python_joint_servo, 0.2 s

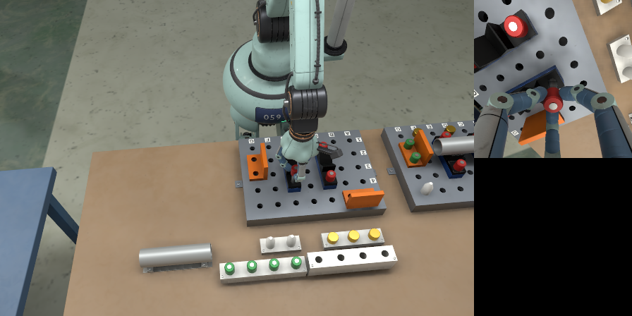R joints 1 13 125 1 34 58, 374 -8 128, 1 0 -100, 50 -87 0, 19, tips 0 -17 146, 15 9 145, -15 8 145. Torso joints 282. Base. Camera 921 -195 961, -59 4 -81, 10 99 -3
arm.servo_j([0.023, 0.235, 2.179, 0.012, 0.586, 1.020])
arm.gripper.move(0.019)
arm.move_thumb(0.000, -0.017, 0.146)
arm.move_index(0.015, 0.009, 0.145)
arm.move_middle(-0.015, 0.008, 0.145)
torso.move(0.282)
base.move(0.000, 0.000, 0.000)

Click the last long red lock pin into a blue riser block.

arm.servo_j([0.022, 0.259, 2.186, 0.012, 0.554, 1.020])
arm.gripper.move(0.004)
arm.move_thumb(0.000, -0.003, 0.139)
arm.move_index(-0.003, -0.002, 0.134)
arm.move_middle(0.002, -0.002, 0.135)
